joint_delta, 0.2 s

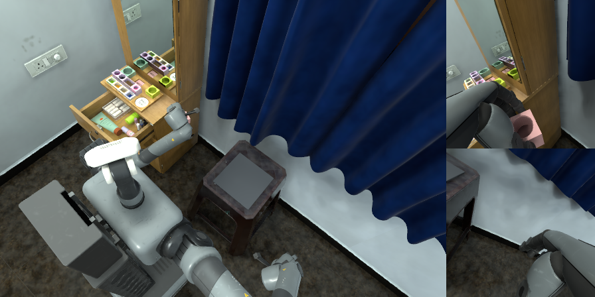R joints 38 127 -83 125 -139 13 -106, 338 -469 131, 0 0 -100, 97 -25 0, 96, tips 17 -13 122, 29 106 123, 6 107 125, -18 107 121. L joints 9 14 -17 127 -25 -112 86, 498 275 251, 34 -8 -94, -29 -96 -2, 42, tips 17 -16 124, 26 -74 125, 6 -74 125, -13 -42 56. Torso joints 413. Base. Camera -47 -330 1365, 43 28 -86, 68 -72 11

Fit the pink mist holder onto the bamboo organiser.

R500500500500500500500500 L494528574504535512465485t501489499i499505499m500506499r500500501 B500500500
